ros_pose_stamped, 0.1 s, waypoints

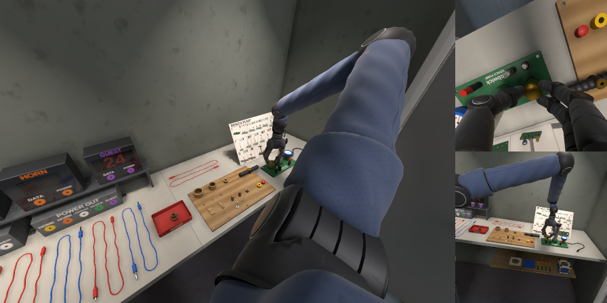R 313 -958 64, 1 -1 -100, 74 67 0, 23, tips 0 -23 176, 15 24 178, -15 21 178. Base. Head -57 33. Camera 100 -86 701, 45 -70 -55, -84 -54 0
pose: {position: {x: 0.3126, y: -0.9582, z: 0.0641}, orientation: {x: 0.408, y: 0.913, z: -0.001, w: 0.004}}
gripper: {position: 0.0228}
thumb: {thumb_x: 0.0000, thumb_y: -0.0228, thumb_z: 0.1762}
index: {index_x: 0.0152, index_y: 0.0237, index_z: 0.1779}
middle: {middle_x: -0.0152, middle_y: 0.0213, middle_z: 0.1778}
base: {forward: 0.0000, left: 0.0000, turn_left: 0.000}
head: {pan: -1.001, tilt: 0.579}

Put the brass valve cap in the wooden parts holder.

pose: {position: {x: 0.3123, y: -0.9576, z: 0.0662}, orientation: {x: 0.414, y: 0.910, z: -0.002, w: 0.004}}
gripper: {position: 0.0089}
thumb: {thumb_x: 0.0000, thumb_y: -0.0137, thumb_z: 0.1732}
index: {index_x: 0.0152, index_y: 0.0147, index_z: 0.1749}
middle: {middle_x: -0.0152, middle_y: 0.0152, middle_z: 0.1757}
